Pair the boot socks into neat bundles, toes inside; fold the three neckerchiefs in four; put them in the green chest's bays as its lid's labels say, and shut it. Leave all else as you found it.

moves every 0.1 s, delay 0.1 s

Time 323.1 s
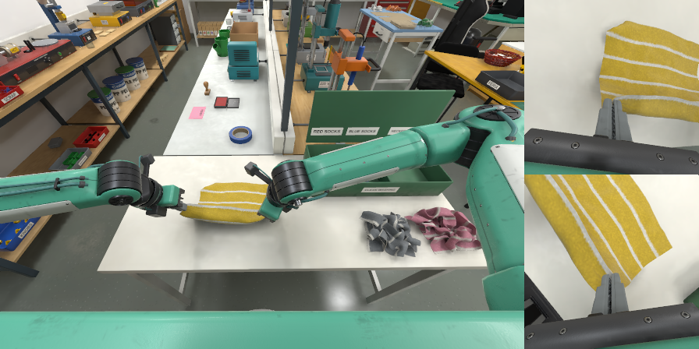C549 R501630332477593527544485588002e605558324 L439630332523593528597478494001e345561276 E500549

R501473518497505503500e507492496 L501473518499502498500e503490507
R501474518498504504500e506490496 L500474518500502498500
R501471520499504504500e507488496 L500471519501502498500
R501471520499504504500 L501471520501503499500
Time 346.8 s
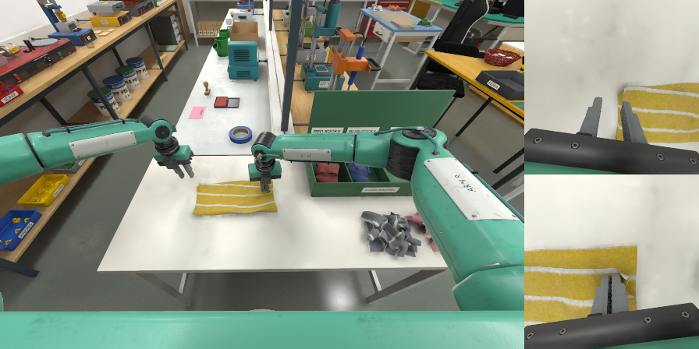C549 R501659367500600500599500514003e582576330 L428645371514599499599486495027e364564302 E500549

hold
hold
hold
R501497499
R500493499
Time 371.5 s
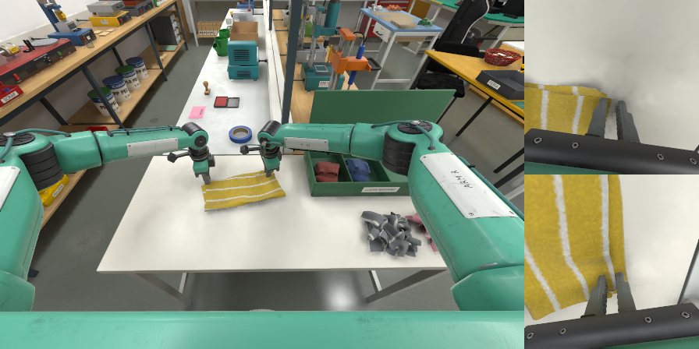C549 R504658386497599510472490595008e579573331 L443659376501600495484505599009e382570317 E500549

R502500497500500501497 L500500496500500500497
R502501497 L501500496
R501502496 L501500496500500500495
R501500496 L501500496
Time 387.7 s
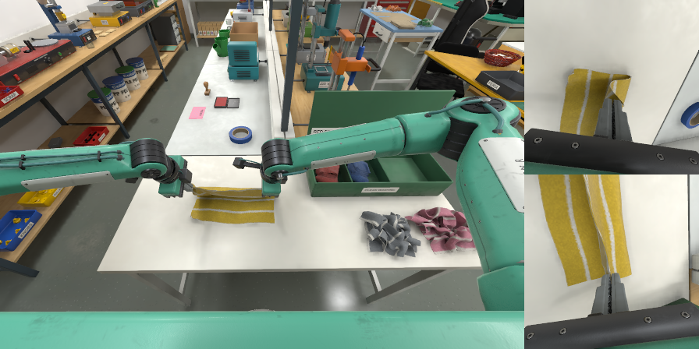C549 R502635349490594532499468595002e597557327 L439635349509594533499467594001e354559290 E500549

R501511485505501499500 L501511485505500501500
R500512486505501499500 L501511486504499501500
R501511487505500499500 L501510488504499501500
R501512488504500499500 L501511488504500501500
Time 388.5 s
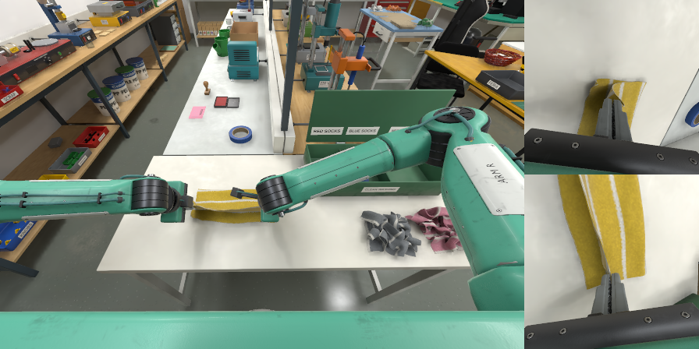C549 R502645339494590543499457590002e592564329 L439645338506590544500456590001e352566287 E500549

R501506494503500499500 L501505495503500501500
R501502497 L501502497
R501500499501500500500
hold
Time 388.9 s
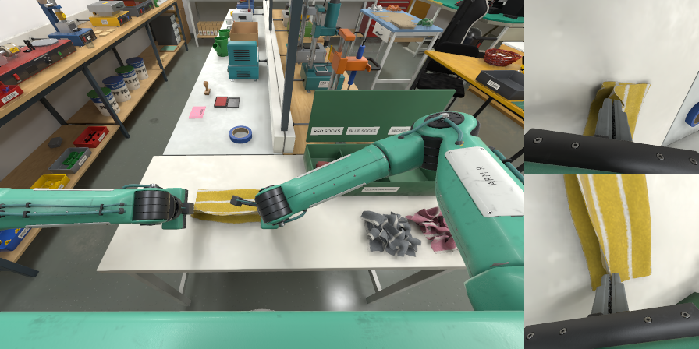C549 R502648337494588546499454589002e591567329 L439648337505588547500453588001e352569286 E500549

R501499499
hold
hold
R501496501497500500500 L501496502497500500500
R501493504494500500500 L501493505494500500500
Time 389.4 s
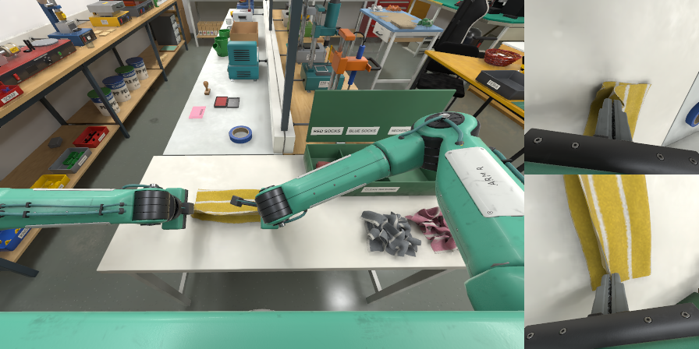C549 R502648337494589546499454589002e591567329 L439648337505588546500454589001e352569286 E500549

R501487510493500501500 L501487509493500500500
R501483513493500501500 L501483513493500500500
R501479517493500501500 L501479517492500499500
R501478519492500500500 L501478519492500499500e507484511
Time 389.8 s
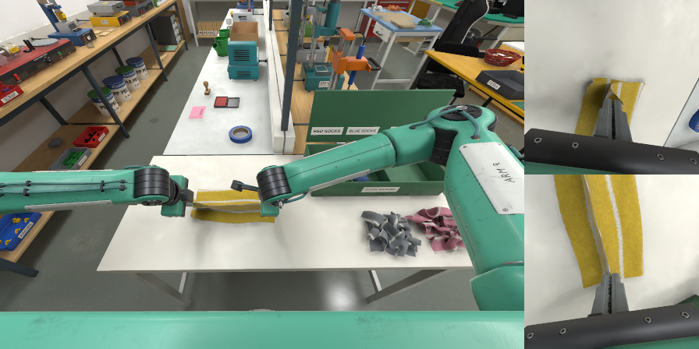C549 R502642342493593536500464593002e593563329 L439642342505593536499464593001e353565288 E500549

R501479520492500500500 L501479520493500500500e508483513
R501481520493500501500 L501481520493501500500
R501484521493500501500 L501483521492501499500
R501484522492500501500 L501483522492500499500
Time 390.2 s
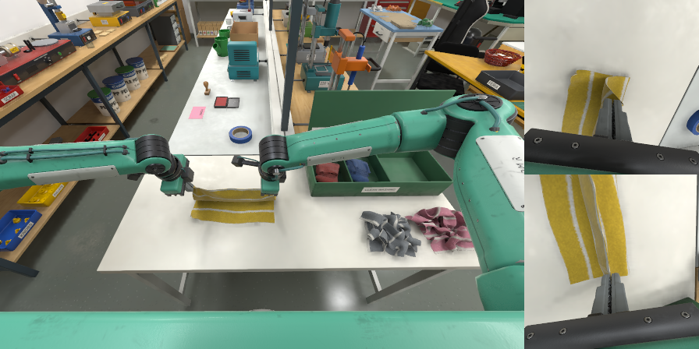C549 R502633353493597524500476597002e595556328 L439633352507597524500476597001e356558294 E500549

R500485523491500501500 L501484524492500499500
R501485526491500501500 L501485526491500499500
R501487526492500501500 L501487526491500499500
R501488525492500502500e491498503 L501488525492500499500e510499512
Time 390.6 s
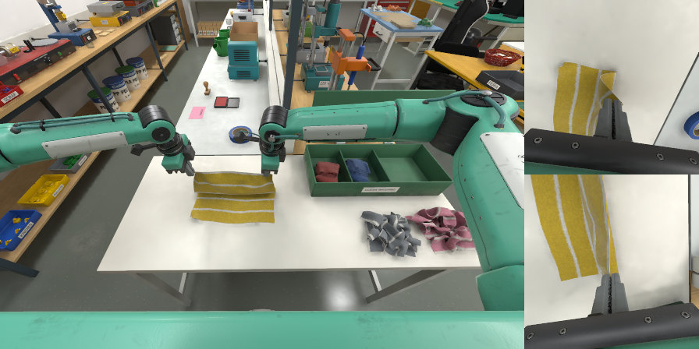C549 R502628362492599512500488599002e594555328 L439628362509599512499488599001e360556299 E500549

R501491522492499502500e494498502 L500490523492500499500e518497518
R500493520492499501500e487503504 L500493520492500500500
R500499519494500500500 L501499519494500500500
R500506517496500500500 L501506517496500500500
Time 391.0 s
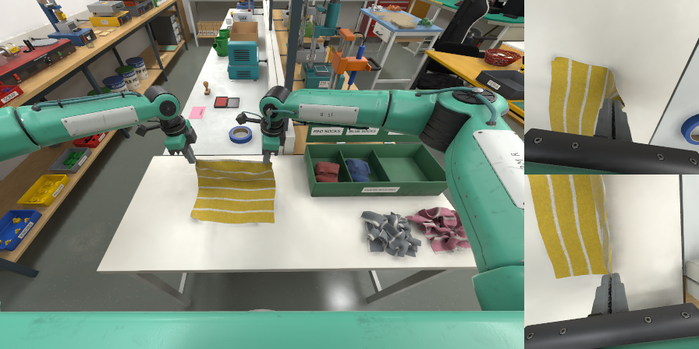C549 R502624373490599499499501600002e589555330 L439624373510599500499500600001e368554307 E500549

R501509516497500500500 L501509516497500500500
R501512514498500500500 L501511514497500500500
R501511510498500500500 L501510511497500500500
R501508506498500500500 L501507506498500500500e511502509
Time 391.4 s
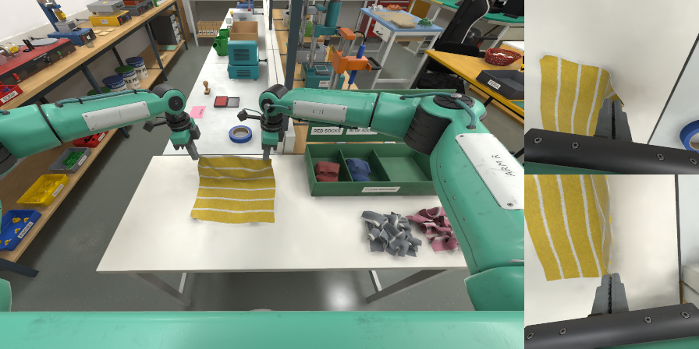C549 R502629379490599495499505600002e584559331 L439629379511599495499506600001e374557311 E500549

R501502500501500500500 L501502499501500500500
R501496494505500500500 L500497493505500501500
R501493487506501500500 L500494487506500500500
R500492484506500500500 L501492484506500500500
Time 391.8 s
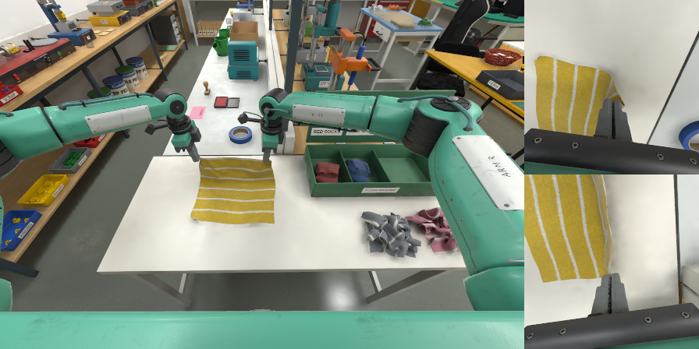C549 R502630378490599499500501600002e586558330 L439630378510599499499501600001e371557309 E500549

R501494482506500500500 L501493483506500500500
R501495482506500501500 L501495482506500500500
R502497482506500500500 L501498481505500500500
R501499482506500499500 L500500481505500501500
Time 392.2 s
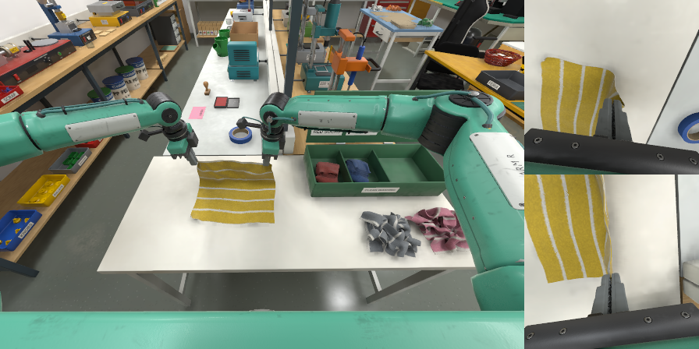C549 R502628372489599507500492600002e590556329 L439628372510599508499492600001e367556305 E500549

R501501482506500499500 L500501482506500501500
R501503482506500499500 L501502482506500500500
R501503482506500500500 L501503482506500501500e492499491
R500504482506500500500 L501504482506500501500
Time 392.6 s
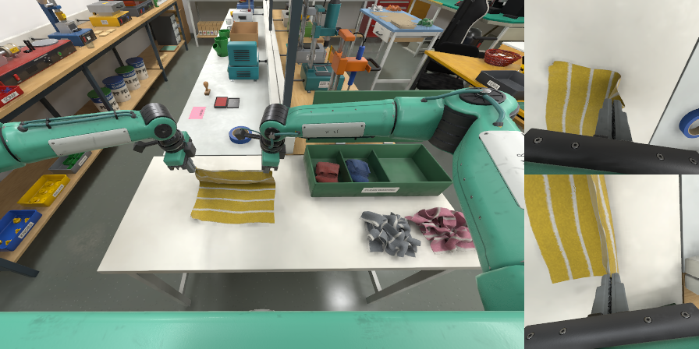C549 R502629363491598518499482598002e594554328 L439629363509598517499483598001e361556299 E500549

R501506482506500499500 L501505483506500501500
R501507484506500499500 L501507484506500500500
R501510484505501500500 L500510484506500500500
R501513484505501500500 L501513484506500501500
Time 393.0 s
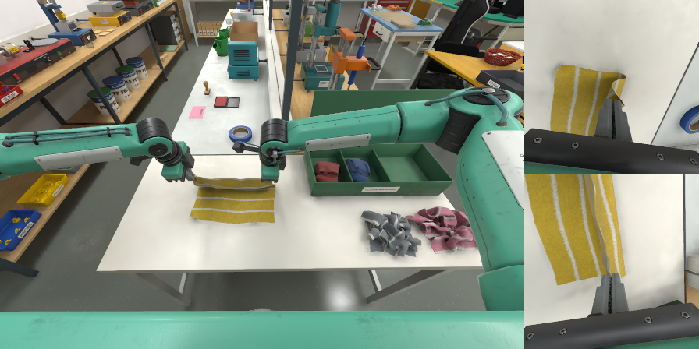C549 R502632356492596526500474597002e595555328 L439632356508596526500474597001e357557295 E500549

R501515485506500499500 L501514485506499501500
R501516486506500499500 L501515486506499501500
R501515485506500500500 L501515486506500500500
R501514485506500500500 L501514486506500500500
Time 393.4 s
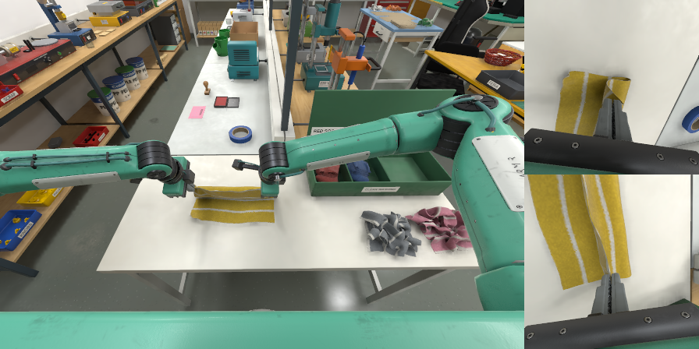C549 R502639350492594535500465594002e594558328 L439639350507594534499466594001e355561292 E500549

R501515484505500499500 L501515484506500501500
R501516483505500499500 L501515483505500501500
R501516483505501499500e493510502 L501515483505500501500e499509497
R501515483505501500500 L501515483505499501500e499510497
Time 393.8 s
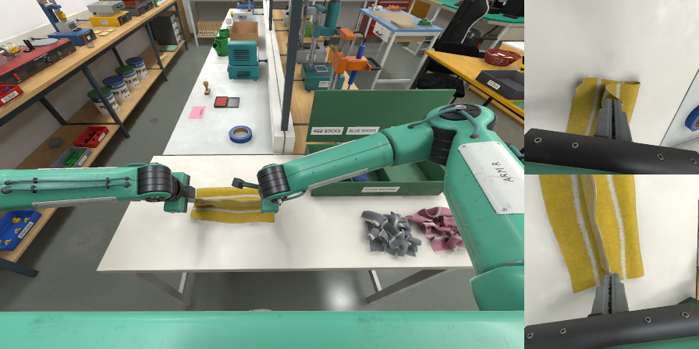C549 R502645344494591541499459591002e593562329 L439645344506591541500459591001e354565290 E500549

R501512487505500500500 L500512487505499501500e500509498
R501508491504500499500 L500508491504500501500
R501503495 L501503495503500500500
R501500498501500500500
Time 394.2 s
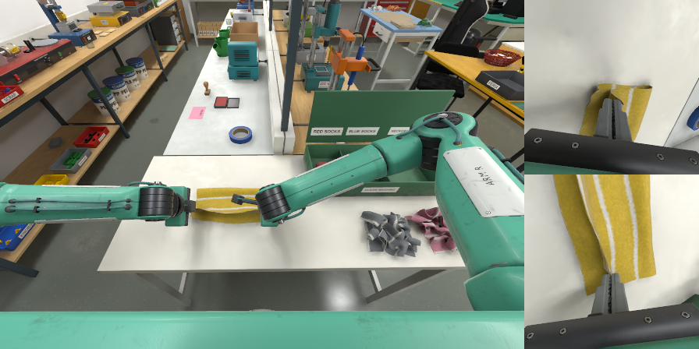C549 R502651340495588546500453589002e590567329 L439651340505588546500454589001e353569288 E500549

R501499499
hold
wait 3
L501499500
hold
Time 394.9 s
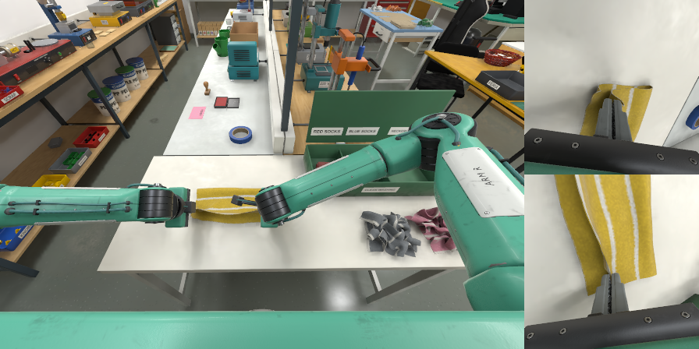C549 R502651340495588547500453588002e590567329 L439651340505588547499453588001e353569288 E500549

hold
hold
R501501498 L501500497
R501503496 L501501494
R501505494 L500504491
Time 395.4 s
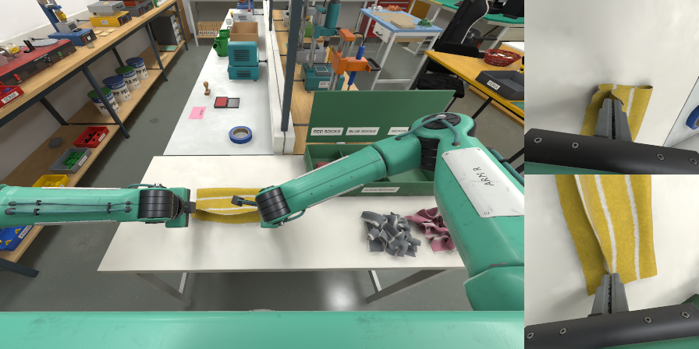C549 R502651339495588547500453588002e590568329 L439651339505588547499453588001e353570288 E500549

R500506493 L500505489
R500506493 L500506488
R501506493 L501506489
R502506494 L501507491
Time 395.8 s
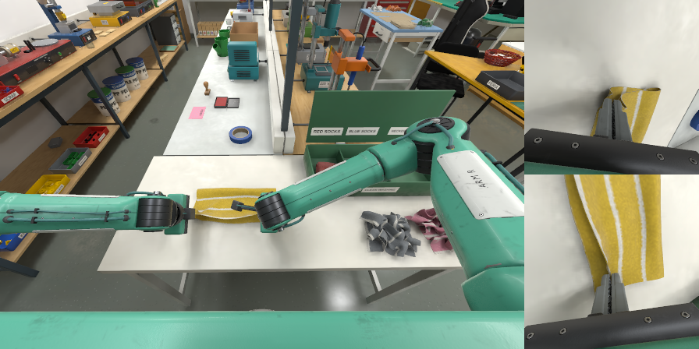C549 R502654337494588547500453588002e589570329 L439654335505588547499453588001e352571287 E500549

R501505496 L501506493
R501504497 L501505495
R501502497500500500506 L501503495500500501510
R501501496 L501501496500500501506
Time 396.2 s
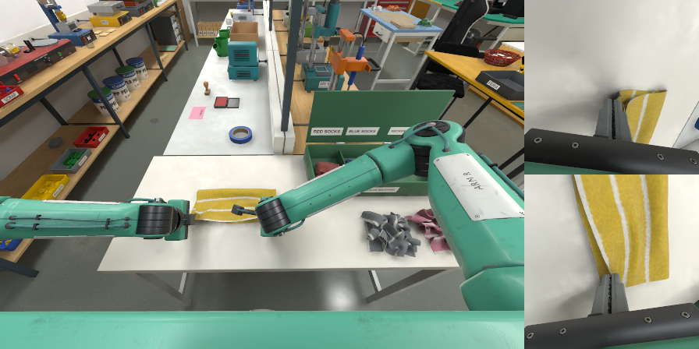C549 R502656335495588547499453588006e589572329 L439657332505588547500453588005e352573286 E500549

R501500496500500500506 L500500496500500500507
R501499496 L500499496
R500498496 L500498496
R501498494 L500498495
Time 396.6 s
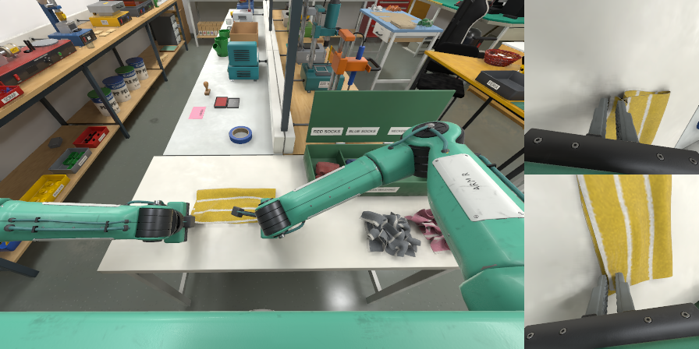C549 R502656334495588547499453588012e588572329 L439657331505588547500453588012e352574285 E500549

R501499492 L500498493
R501499490 L500498491
R501499489 L500499490
R502499489 L500499490
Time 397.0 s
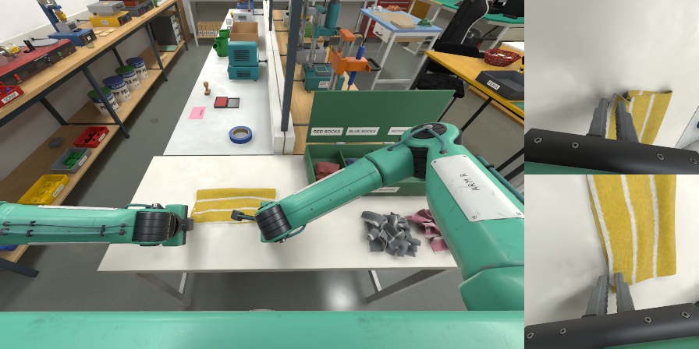C549 R502656330495588547499453588012e588573329 L438656328505588547500453588012e351574284 E500549

R502499490500500500503 L501499491
R502499492 L500499492
R502499494 L500499494499500500503
R503498496496501500500e502495500 L499498497496502501500
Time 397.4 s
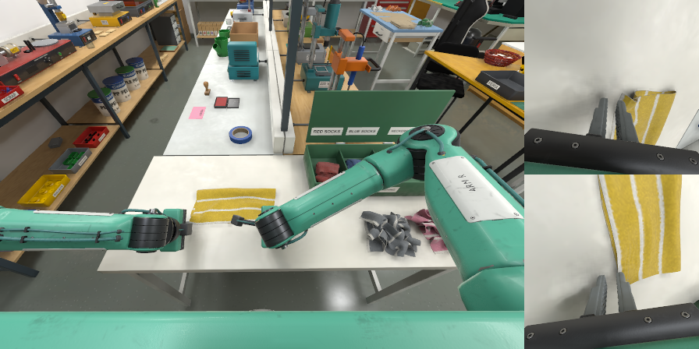C549 R502656327495588547499453588015e588574329 L438656325505588547500453588012e350574282 E500549

R504496498491501499500 L499496499492503502505
R505493500489500499500 L498493501489503503500
R507490501489500499504 L498489502489504502500e504482509
R508488501489500499500 L498487503489504502500e502481508
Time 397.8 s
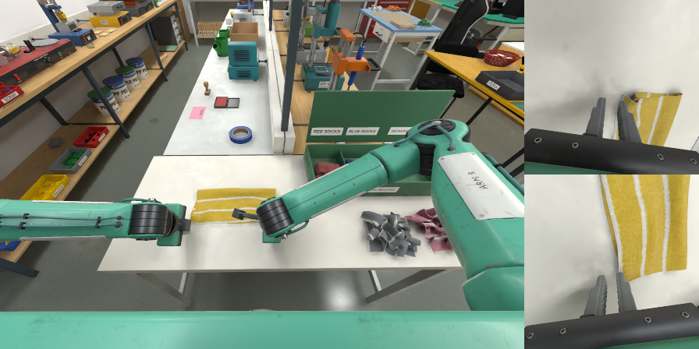C549 R505653327496594533499467594019e592569329 L437654325504594533505467594017e351568284 E500549

R507487502490500499500 L497486504489503502503
R507486502489500499500 L497485504489503503500
R506486502489500499504 L497485504490504503500
R506488501489501499500 L497487503490504502500
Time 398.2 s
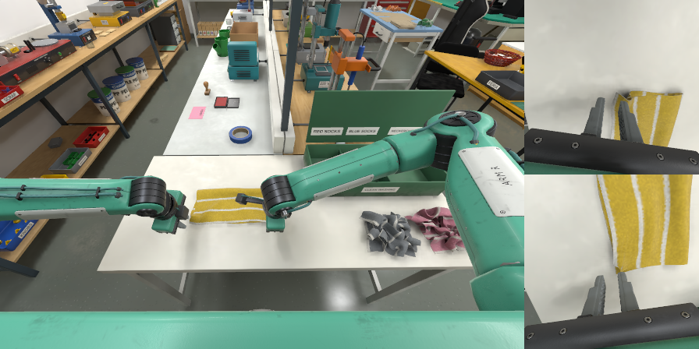C549 R507648328498598518499482598023e596564328 L435648327502598518511482598020e352562287 E500549

R506489501489501499500 L498488502489504502504
R505492500490500499500 L499491501489503502500
R504494499490500499500 L499494500490503502500
R502497498494500499500 L499496499
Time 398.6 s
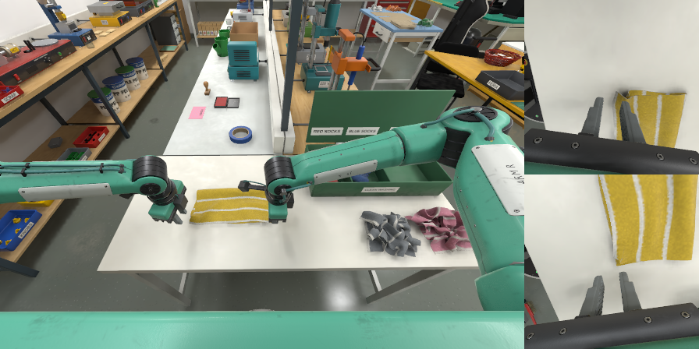C549 R509644329499600504499496600023e598562327 L434644328501600503516497599024e353560289 E500549

L501498499498501501500
R500499498500500500500 L501499498
L501499499500500500500
R502499499500499500500 L501499499500499500500
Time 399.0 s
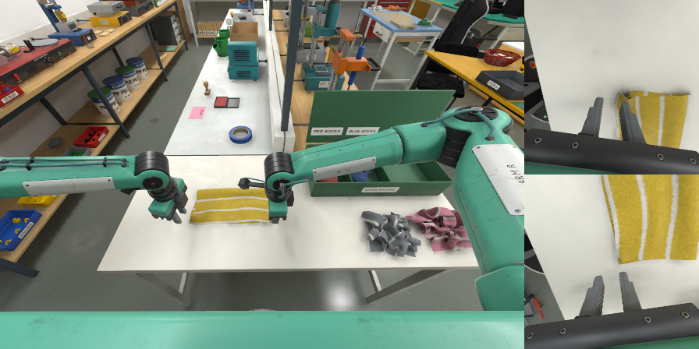C549 R509644328500600500500500600023e598562327 L434644328500600500517500598024e354559291 E500549

R504498499500496500500 L501497500500495500500
R508496500500493500503 L502494501501491500500
R513493500500492500500 L503489503501488500500
R519490500500492500500e517489493 L504486504500488500503
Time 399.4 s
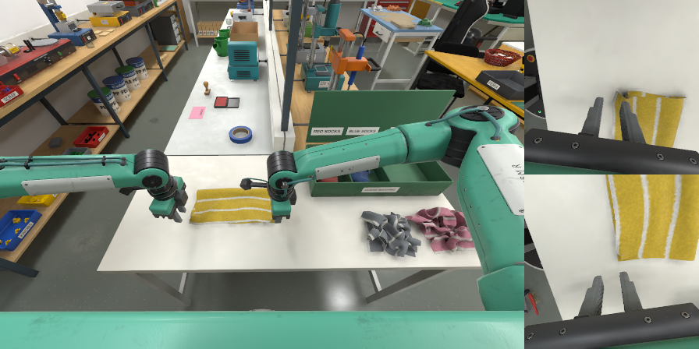C549 R511643329500600500492500600026e600562326 L434642329500600500508500600024e354559291 E500549

R524487501500491500500 L505485505500489500500
R527485501500491500500 L506485506500488500500
R531483501500492500500 L507488506500488500500
R533482501500492500500 L507492506500488500500
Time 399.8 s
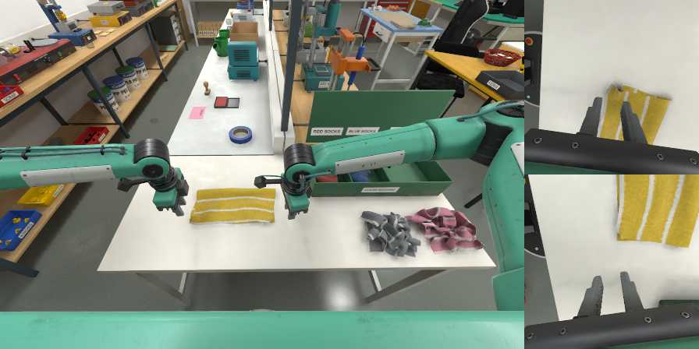C549 R523636330500600500478500598026e612556320 L437636332500600500488500599027e355557293 E500549

R535482501500491500500 L508496505500487500500e507497509
R535481501500491500500e530488477 L510498505500486500500e509497512
R534481501500491499500e529487477 L514499506501485500500
R533482501500492499500e526490477 L517499506501484500500
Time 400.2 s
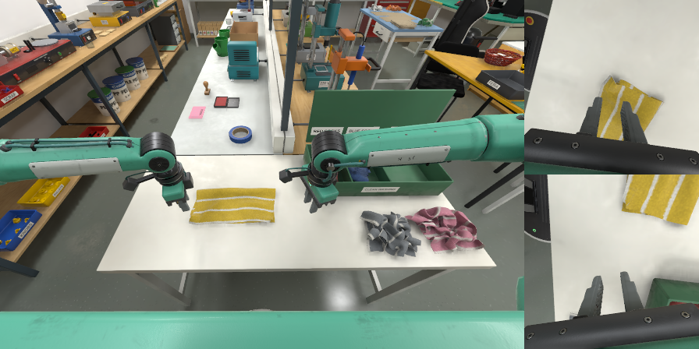C549 R538628331500600500465500594026e626550310 L441635335500600500467500594027e359556298 E500549

R531484501500492500500e523493477 L519499506500484500500
R528486500500491500503 L521499506500485500500
R524488500500491500500 L524499506500484500500
R520490500500491500500 L526499507500484500500
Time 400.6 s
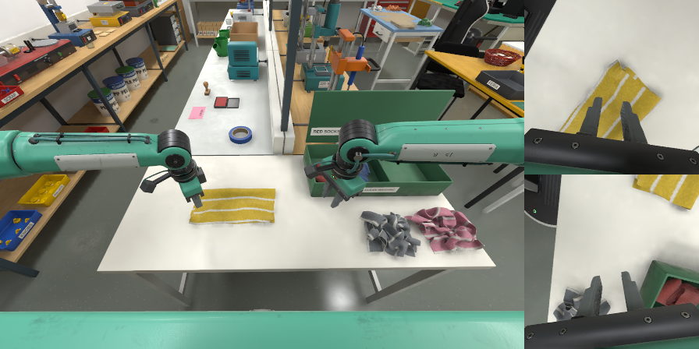C549 R550623331500600500453500588029e636548300 L450635338499600500445500584027e366557305 E500549

R516492500500491499500 L527499507500485499500
R514494499500490499500 L528500507500485499500
R512494499500490500500 L529500506501484500500
R512494499500490500500 L529499506501484500500
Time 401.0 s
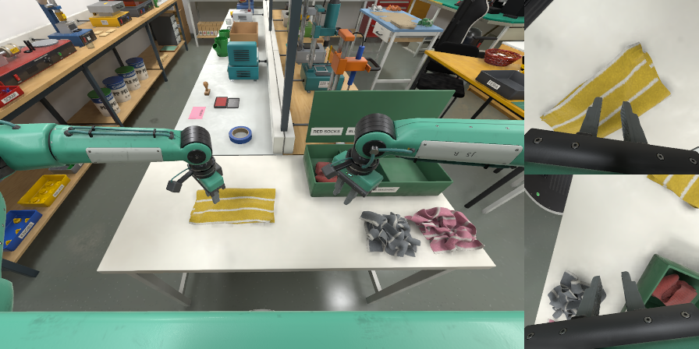C549 R556620331500600500442500582029e639548295 L461635341500600500429500571027e373558312 E500549

R512495498500490500500 L529499506500485500500e528501519
R512495498500489500500 L529499506500485500500e528499518
R511495499500489500500 L529499505500485499500
R511495499500490499500 L529499504500484499500
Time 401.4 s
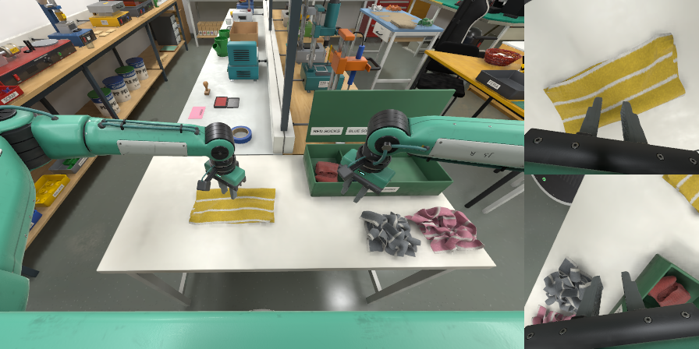C549 R561618331499600500428500570029e643548289 L475635344500600500413500550027e387558321 E500549

R510495499500490499500e505498493 L526499504500484500500
R509495499500490500500e504497493 L525499504501485500500
R509495499500490500500 L524499503501485499500
R509496499500489500500 L522500502500485499500
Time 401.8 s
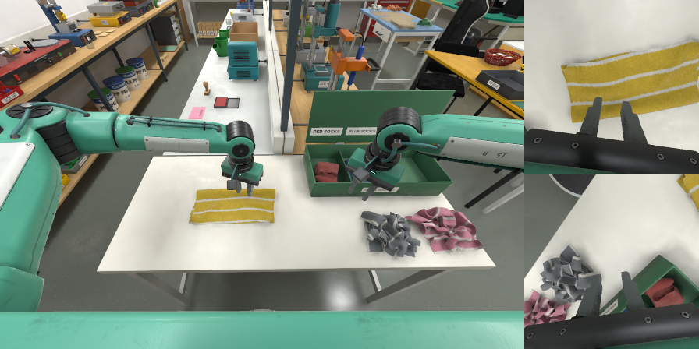C549 R566616331500600500419500558029e646547285 L487635346499600500404499528027e398560326 E500549

R508495499500489500500 L521501502500489500500
R507496499500490500500 L520505502500492500500
R506496499500490500500 L520510502501494500500
R506497499500490499500 L521514501501495499500
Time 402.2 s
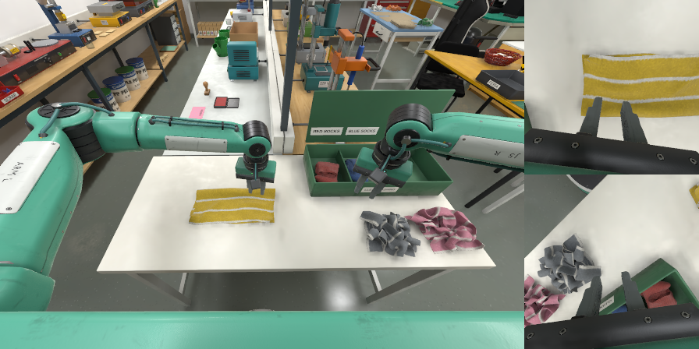C549 R569615331500600500411500546029e647547283 L495637348499600500401499515027e404562329 E500549

R505497499501489499500 L521516501500495499500
R504497499501489500500 L519517501500495500500e523509505
R503497499500490500500 L516516501500495500500
R502498499500490500500 L514514501501494500500
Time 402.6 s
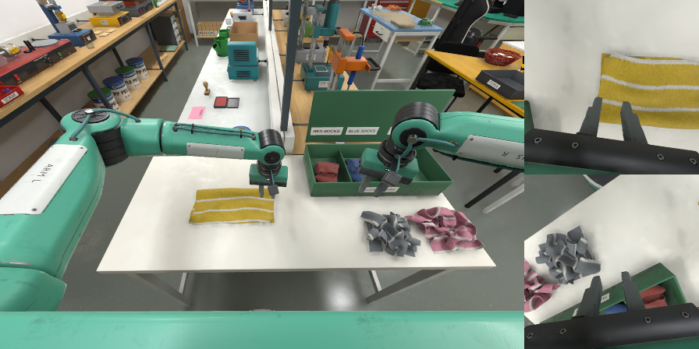C549 R572614331500600500405500530029e649548280 L504645349499600500400499507027e416567331 E500549

R501498499500490500500 L510511500501494499500
R500499499500490500500 L506507499500495499500
R499499499500494500500 L502502499500497500500
L500500499
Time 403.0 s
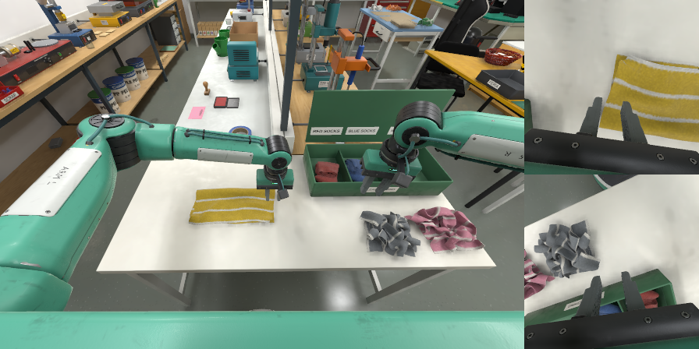C549 R572614331500600500401500517029e649548279 L508648349499600500400499499027e419569332 E500549

hold
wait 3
R498498499 L497499499
R497498499
hold
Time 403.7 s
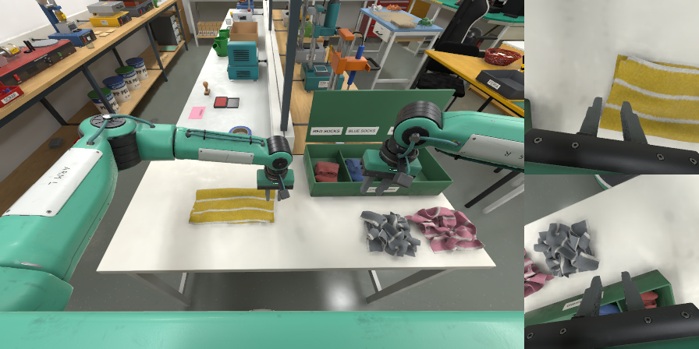C549 R572614331500600500401500517029e649548279 L507648349499600500400499499027e419569332 E500549

hold
hold
L499502499
L499505499
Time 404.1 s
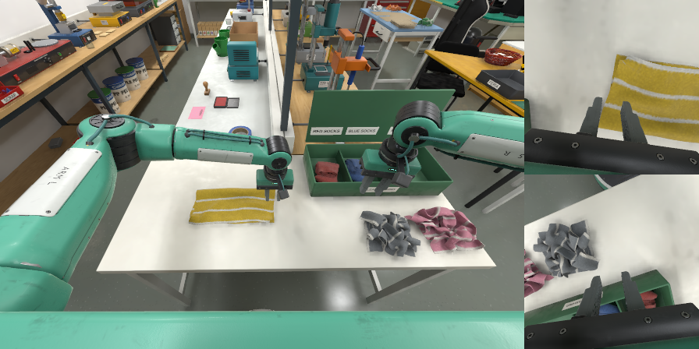C549 R572613331500600500401500517029e649548280 L507649349499600500400499499027e419570332 E500549

L499509500500500501500
L499512501
L500514501500500501500
L500513500500500501500
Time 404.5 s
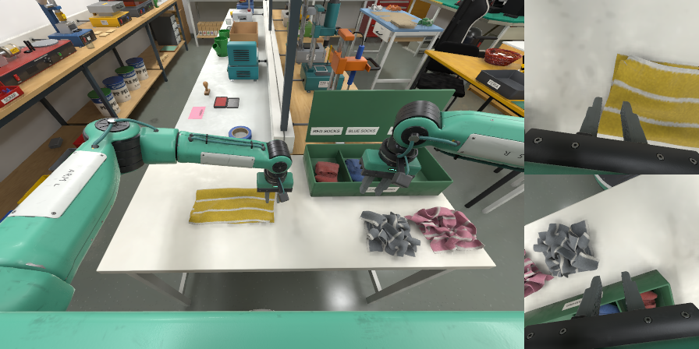C549 R572613331500600500401500517029e649548280 L507653349498600500400498499027e420572332 E500549

L500510500500500502500
L499506500
L499503499
hold
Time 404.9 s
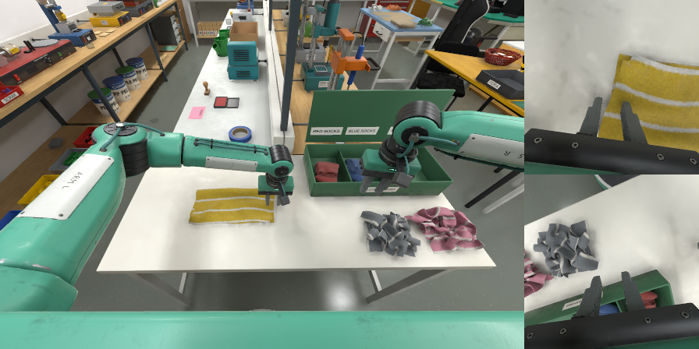C549 R572614331500600500401500517029e649548280 L507658350496600500400496499027e422575331 E500549

hold
hold
L499500499
L499501499
L499502499
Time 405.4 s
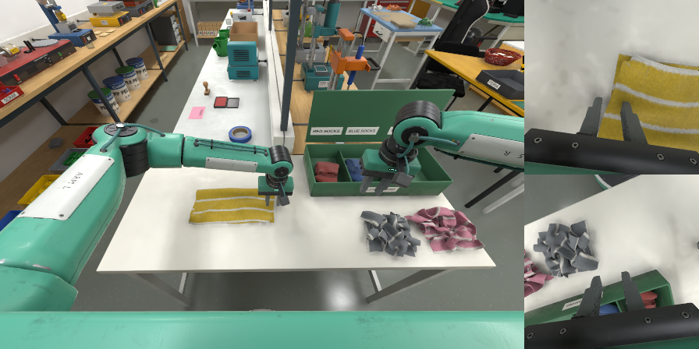C549 R572613331500600500401500517029e649548280 L507658350496600500400496499027e422575331 E500549

L499502499
L499502499
L499502499
L499502499
